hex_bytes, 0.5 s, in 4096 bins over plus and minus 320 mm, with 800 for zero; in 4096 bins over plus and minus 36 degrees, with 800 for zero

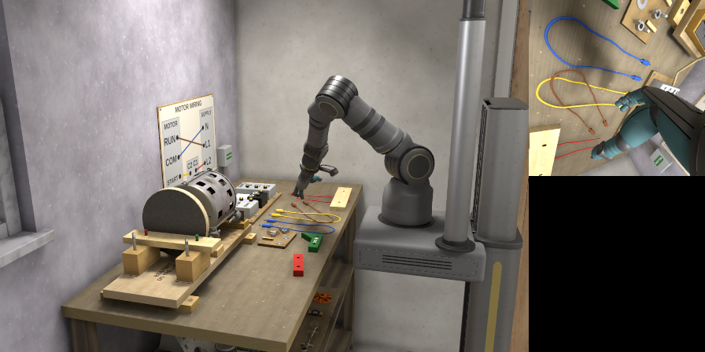R 148 489 1671, 36 48 80, -75 66 -7, 74, tips 12 -4 104, 18 83 106, 3 83 105. Base. Camera 612, -1 26 97, 100 2 0

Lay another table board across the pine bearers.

7BC730A8C6B7A1AB77165800800800800800800800800800800800800
